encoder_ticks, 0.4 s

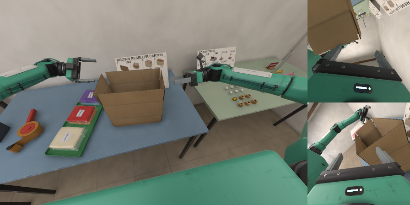R joints 84 68 -97 104 -5 49 112, 561 -209 342, 7 99 -14, 85 -13 -51, 107. L joints 90 39 -107 56 5 77 46, 734 205 343, -7 -99 -14, 85 -13 50, 108. Torso joints 670. Base. Head -11 49. Camera 133 -16 698, 64 -13 -75, -20 -98 0
3005,2820,943,3228,1987,2601,3324,107,3072,2493,825,2683,2106,2927,2572,108,670,0,0,2048,1917,2602

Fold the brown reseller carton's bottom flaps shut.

3004,2822,944,3229,1987,2602,3321,107,3072,2496,826,2691,2106,2923,2569,108,670,0,0,2048,1918,2601
